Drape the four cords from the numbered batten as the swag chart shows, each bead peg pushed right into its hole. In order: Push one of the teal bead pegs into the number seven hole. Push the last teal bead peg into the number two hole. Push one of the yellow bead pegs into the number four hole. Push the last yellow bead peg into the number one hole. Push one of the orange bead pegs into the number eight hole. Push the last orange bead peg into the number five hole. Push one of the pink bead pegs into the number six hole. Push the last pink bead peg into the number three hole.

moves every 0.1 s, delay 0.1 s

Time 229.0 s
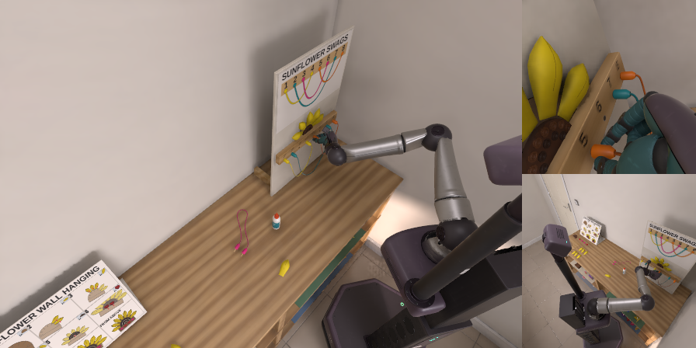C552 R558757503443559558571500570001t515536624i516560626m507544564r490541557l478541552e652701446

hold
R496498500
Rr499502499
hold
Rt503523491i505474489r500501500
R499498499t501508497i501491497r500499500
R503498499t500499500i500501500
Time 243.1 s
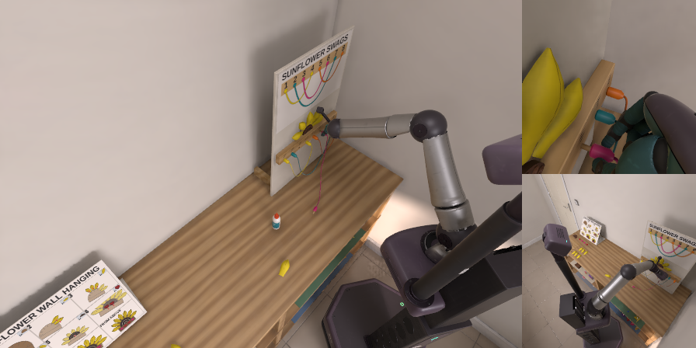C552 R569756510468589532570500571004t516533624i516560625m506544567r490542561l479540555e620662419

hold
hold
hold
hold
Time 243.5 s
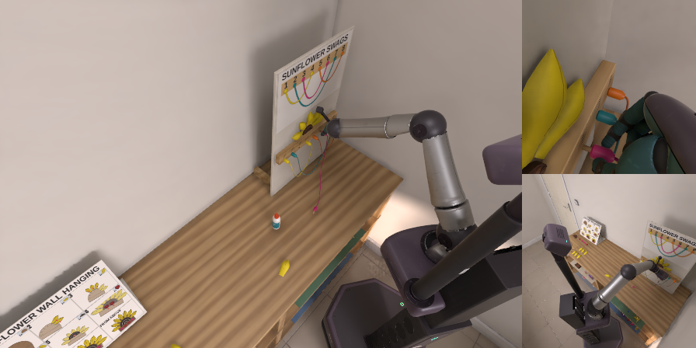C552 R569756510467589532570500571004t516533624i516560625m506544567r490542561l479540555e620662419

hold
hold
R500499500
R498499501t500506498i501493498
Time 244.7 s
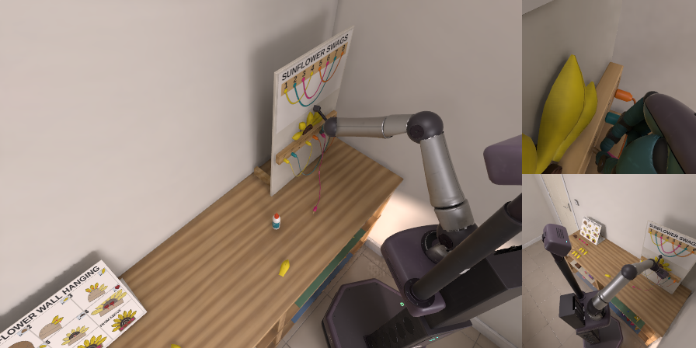C552 R565756512467589532570500571000t516539623i517556624m506544565r490542559l479541553e618665421

Rt500503499i500496499m500500503r500499502
Rt500504499i501495499
Rt501505499i501495499
Rt501506498i501494498
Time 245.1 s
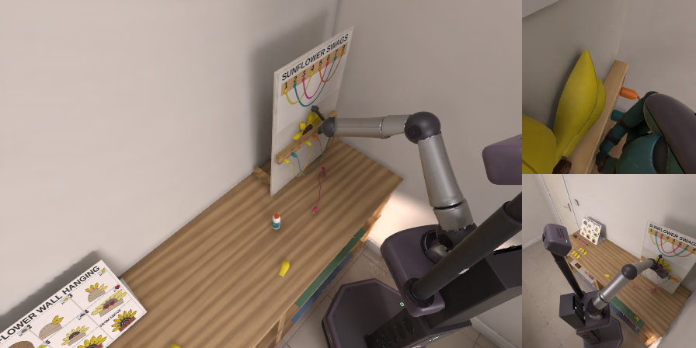C552 R565756512467589532570500571000t516541622i517553624m506544569r490541561l479540555e618665421

Rt499499502i499500502m500500505r500499505l500499504
hold
Rt499500501i500499501
Rt500504500i500497499
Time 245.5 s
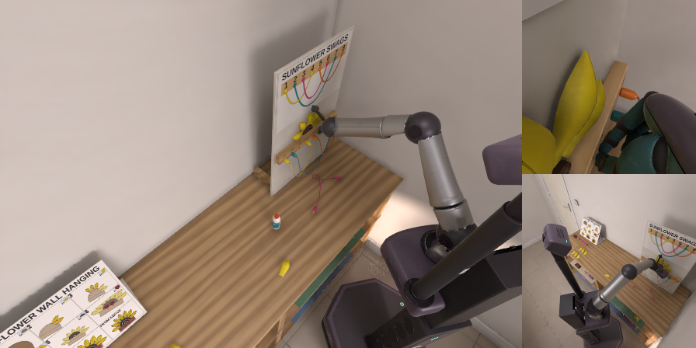C552 R565756512467589532570500571000t515539624i516554626m506544573r490540566l479539559e618665421

Rt502513495i503485494m500500499r500501499l500500499
Rt503524489i505474488m500500497r500500497l500500497
Rt504530484i506468482l501500497
Rm500500497r500500497l501501497
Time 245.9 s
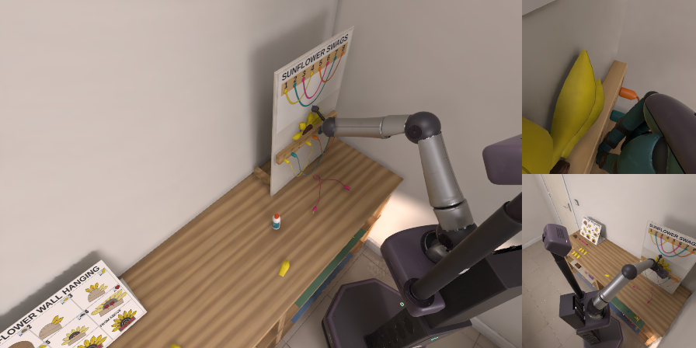C552 R565756512468589532570500571000t515543623i517551625m506544572r490540564l479539557e618665421

Ri506469482m500500497r500500497l501501497
Rm500500497r500500497
Rm500500497r500500497l500500498
Rm500500497r500500497l500500498
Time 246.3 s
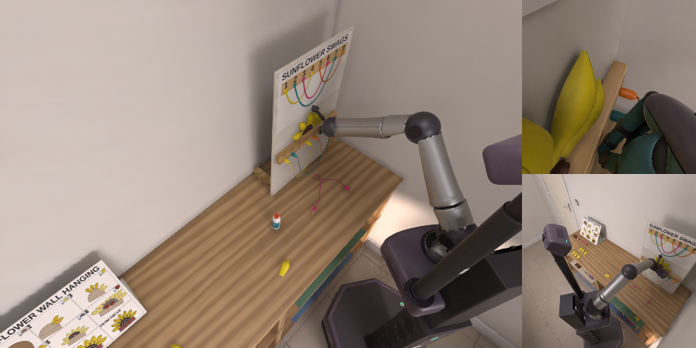C552 R565756512468589532570500571000t513544623i517551625m506544568r490540560l479540554e618665421

Rm500500497l500500498
Rm500500497r500501498l500501498
Rm500500497
Rm500501498l500501499
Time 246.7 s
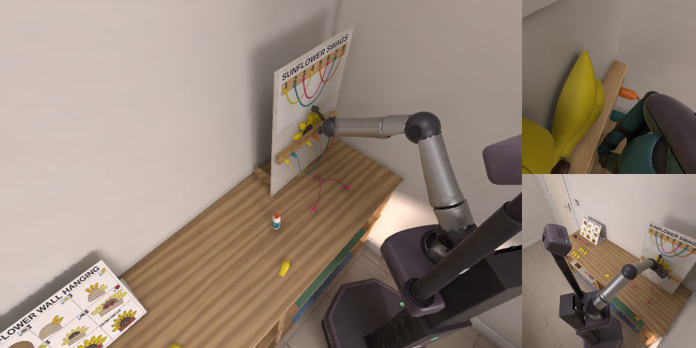C552 R565756512468589532570500571000t513544623i517551625m507544564r491540558l479540552e618665421

Rr499501499l500501499
hold
Rr499501499
Rr500502499
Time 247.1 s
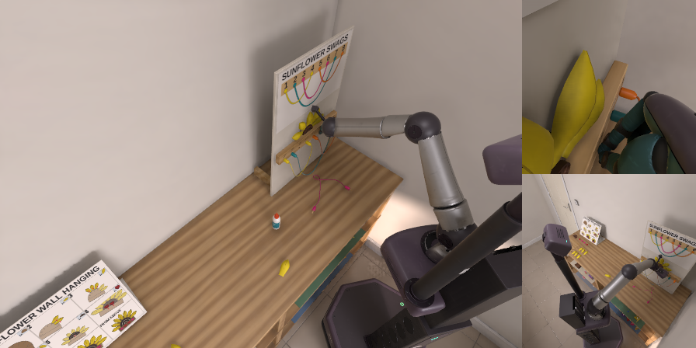C552 R565756512468589532570500571000t513544623i517551625m506545563r490541556l478542551e618665421

hold
hold
hold
hold
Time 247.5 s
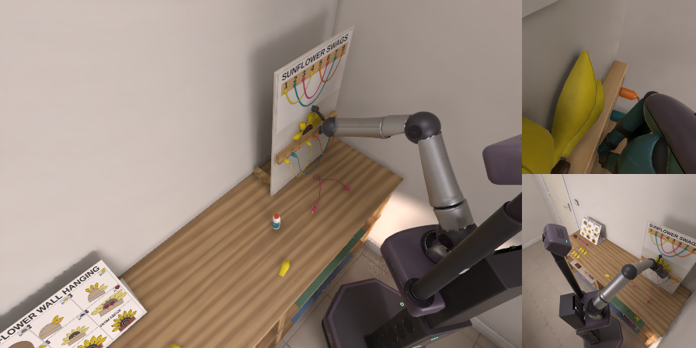C552 R565756512468589532570500571000t513544623i517551625m506545563r490543556l478542551e618665421

hold
hold
hold
hold
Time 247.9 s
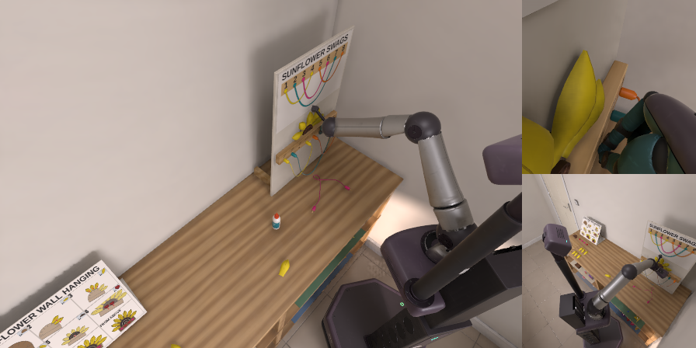C552 R565756512468589532570500571000t513544623i517551625m506545563r490543556l478542551e618665421

hold
hold
hold
hold
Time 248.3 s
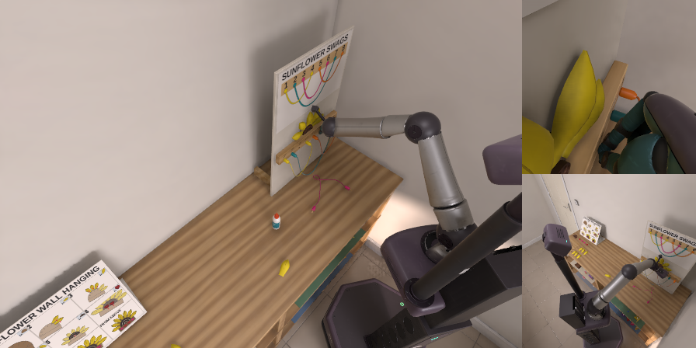C552 R565756512468589532570500571000t513544623i517551625m506545563r490543556l478542551e618665421

hold
hold
hold
hold
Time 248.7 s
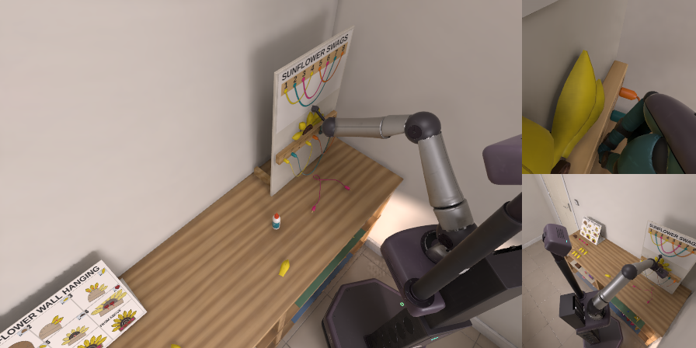C552 R565756512468589532570500571000t513544623i517551625m506545563r490543556l478542551e618665421

hold
hold
hold
hold
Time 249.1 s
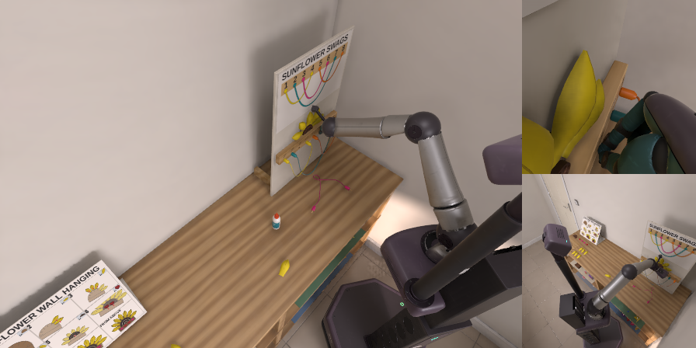C552 R565756512468589532570500571000t513544623i517551625m506545563r490543556l478542551e618665421

hold
hold
hold
hold
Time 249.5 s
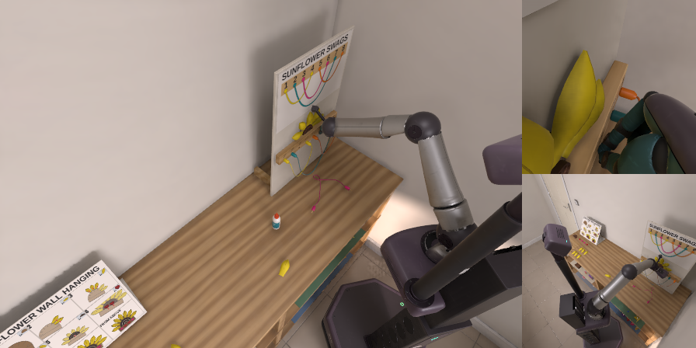C552 R565756512468589532570500571000t513544623i517551625m506545563r490543556l478542551e618665421

Rt506526486i506470483
Rt504515493i503481491m500499503r500499502l500499501
Rt503495500i500503499m500498507r500498506l501498505
Rt502483502i498519501m500499507r500496507l501497506
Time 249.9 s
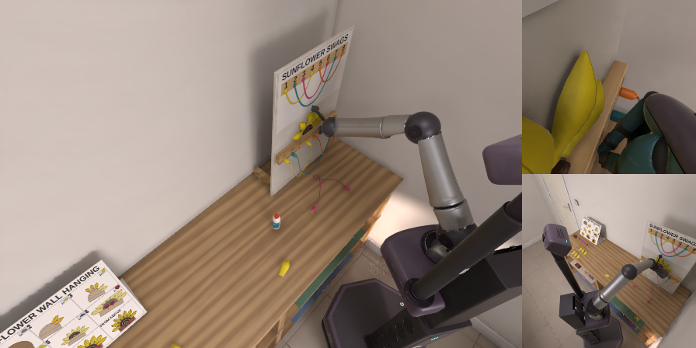C552 R565756512468589532570500571000t513543623i517551625m506544565r490542557l478541551e618665421

Rt501483501i497517500m500500506r500498507l500499507
Rt500487501i498516500m500500502l500500504
Ri499508499m500500502r500501503l500500503
Ri500502500m500500502
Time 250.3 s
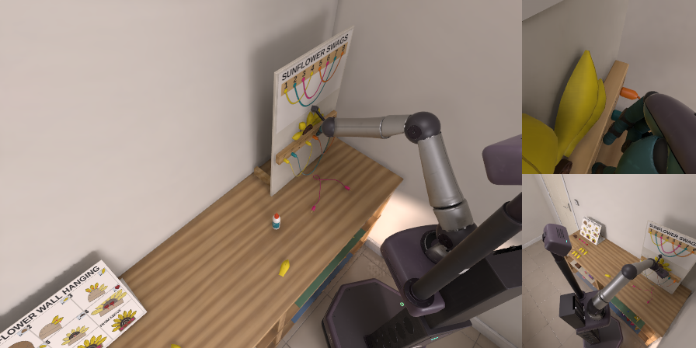C552 R564756512467589532570500571015t515526624i515569625m507544571r490540565l478539559e618665421

R502498499i500499500
R503497498m500500502
R505495496i500498500
R511490490
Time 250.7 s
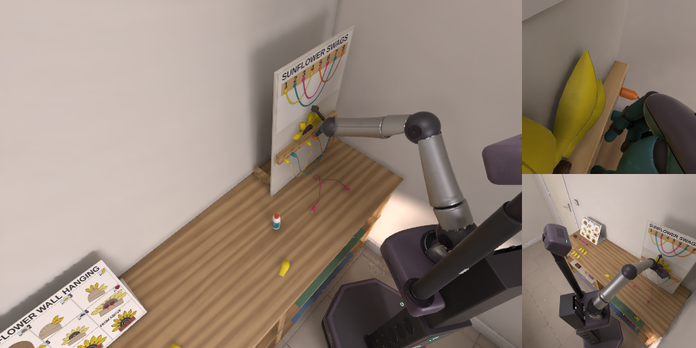C552 R565756512467589532570500571016t515525624i515570625m507543574r490540566l479539560e618664421

R517487482
R524487472500499500500
R527494463500496500500
R522511456502486502500
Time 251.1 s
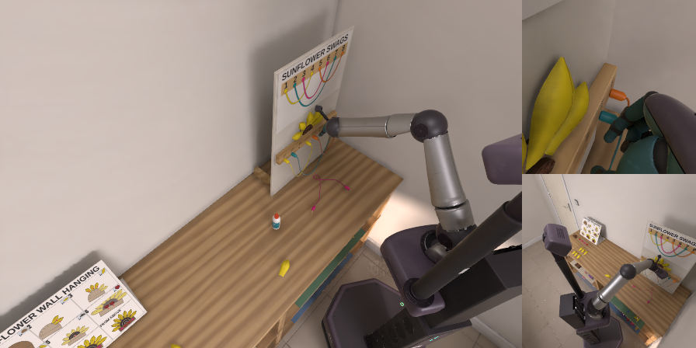C552 R570753506467589532570500571016t515525624i515569625m507543574r490540566l479539560e622657415

R513527454503475503500e505480476
R505534459503470504500e499488482
R501533465501469505500e503495494
R500529471500470504500e521502512
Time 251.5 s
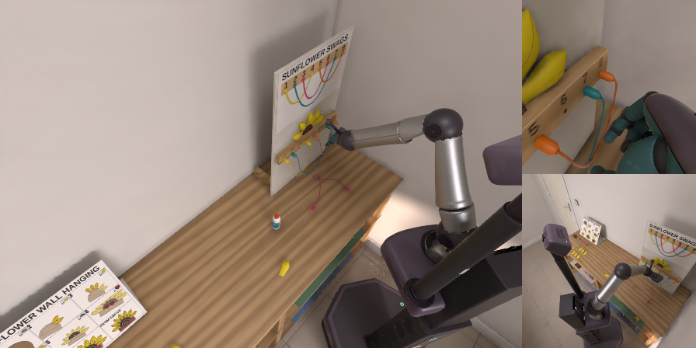C552 R573759494458586527551498586016t515525624i515569625m507543574r490540566l479539560e624652409

R500529474500469504500e545511531
R498529475500467505500e565522545
R496530475500465507500
R494531473500460509500
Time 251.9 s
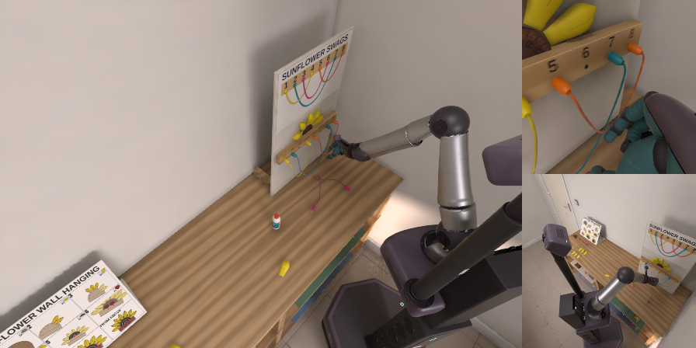C552 R572769485448585510520500598016t515525624i515569625m507543574r490540566l479539560e639657420

R493533471500456510500
R492535469499453510500
R492535470499452511500
R492536471498451510500
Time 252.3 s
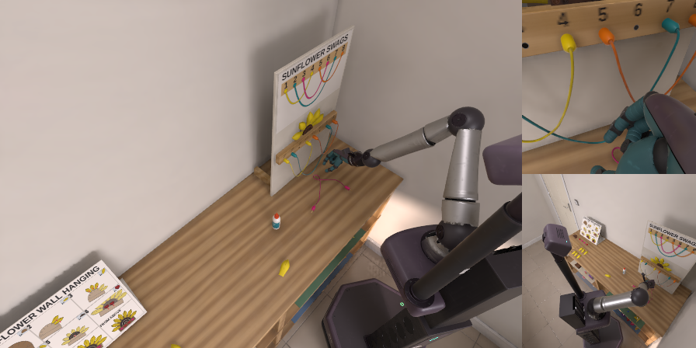C552 R569781474443580482474503596016t515525624i515569625m507543574r490540566l479539560e668680436

R493538473498451510500
R493542473497452509500
R492547473496454508500
R491551473495462506500
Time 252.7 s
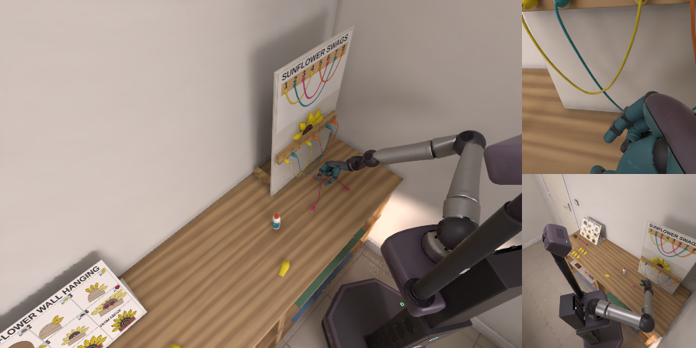C552 R567793464453574451429501570016t515525624i515569625m507543574r490540566l479539560e683717442

R491553474496472504500
R493549478497483503500
R495542483
R497529489
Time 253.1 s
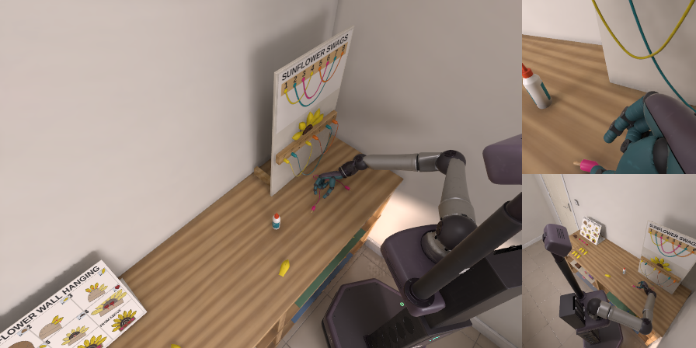C552 R564809456467570436411500546016t515525624i515569625m507543574r490540566l479539560e678737443

hold
hold
hold
hold
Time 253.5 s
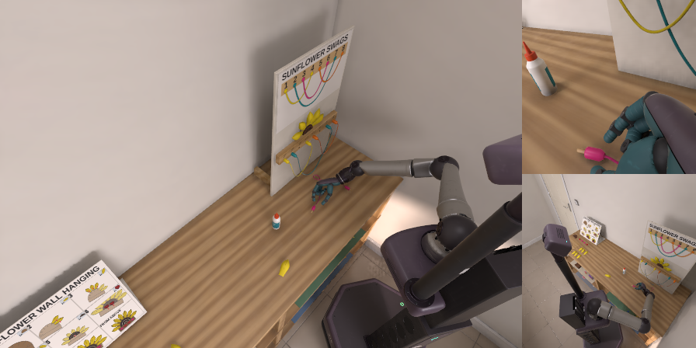C552 R564814454468569435410500545016t515525624i515569625m507543574r490540566l479539560e676740442

hold
R491505493
R483512488501501499500
R482518486
R488520489
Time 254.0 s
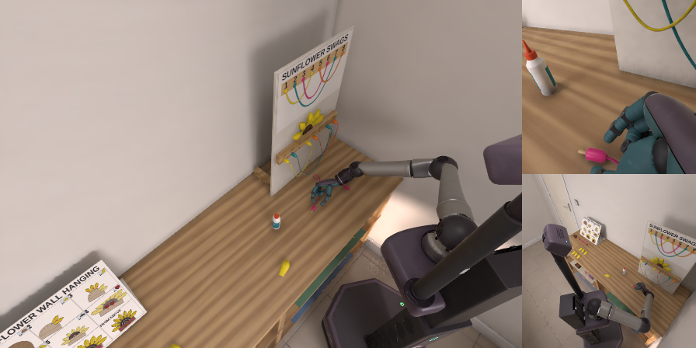C552 R561816452468570436411500545016t515525624i515569625m507543574r490540566l479539560e673741443

R495518494
R499514497
hold
R500504499
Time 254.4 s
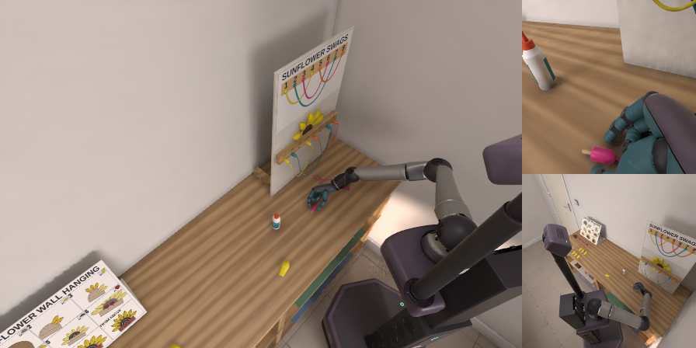C552 R559822450468570436411500545016t515525624i515569625m507543574r490540566l479539560e672744443

Rt499501500
Rt499505499i500495499m500500499r500500499l500500499
Rt500510498i501491498m500500497r500500497l501500497
Rt500512497i501489497
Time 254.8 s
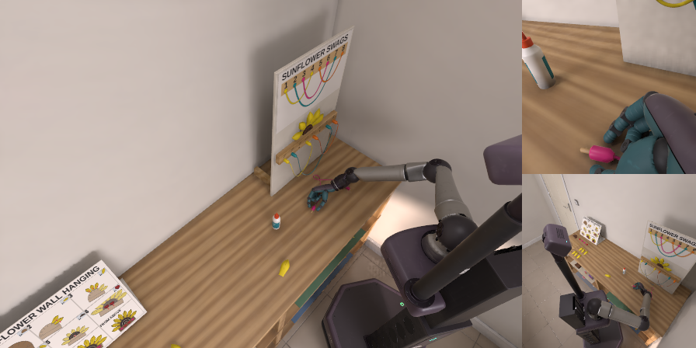C552 R559822450468570436411500545010t517529624i516565624m507543573r490540565l479539559e672745443

Rt499508499i500493499m500500497r500500497l501501497
Rt499501500i500500501m500500497r500500497l501501497
Ri500499500m500500497r500500497
Rt499503500i500498500m500500497r500500497l500500498
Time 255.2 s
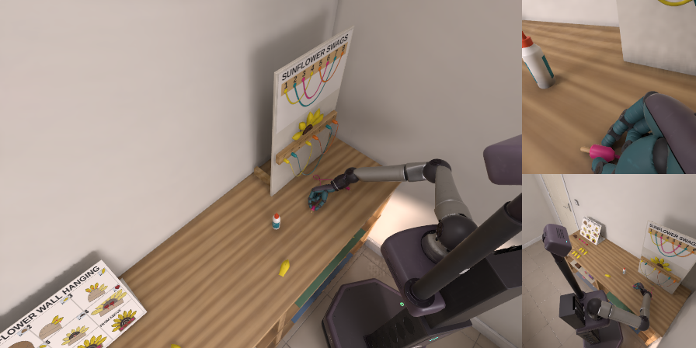C552 R559822450468570436411500545004t517533623i516561624m507543569r490540561l480540555e672745442

Rm500500497r500501497l500500498
hold
Rt499504499i500496499m500501498l500501499
R500499498
R500497498t499505499m500501499r499501499
R501489498
